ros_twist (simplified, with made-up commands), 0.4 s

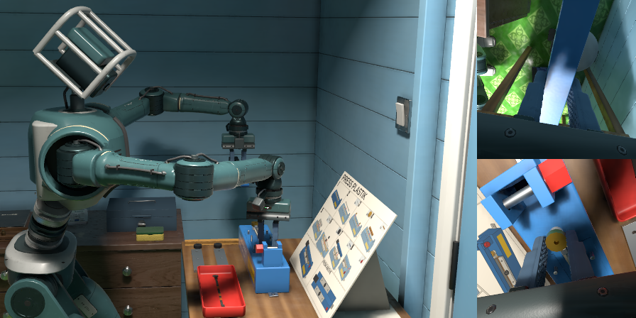R 524 -174 901, 0 0 -100, -96 27 0, 23. L 519 406 972, 0 -1 -100, 100 -1 0, 25. Base. Camera 230 -1763 1477, 13 97 -21, 99 -13 2

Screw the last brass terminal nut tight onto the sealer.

right_twist: {linear: {x: -0.001, y: -0.003, z: -0.006}, angular: {x: 0.00, y: 0.00, z: 1.64}}
right_gripper: {position: 0.033}
left_twist: {linear: {x: 0.000, y: 0.000, z: 0.000}, angular: {x: 0.00, y: 0.00, z: 0.00}}
left_gripper: {position: 0.000}
cmd_vel: {linear: {x: 0.000, y: 0.000}, angular: {z: 0.000}}
